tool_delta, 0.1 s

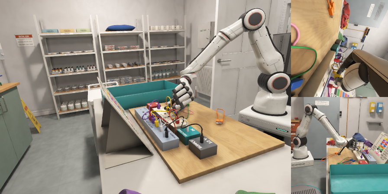R 101 284 738, -81 45 -37, 37 -8 -92, 0, tips 21 53 176, 23 82 178, 10 64 89, -15 60 79, -31 60 72. Base. Camera 388, -2 29 96, 100 6 0

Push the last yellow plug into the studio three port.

R502500500500499500500t502518494i503483494m500500500r500500500l501500500 B500500500
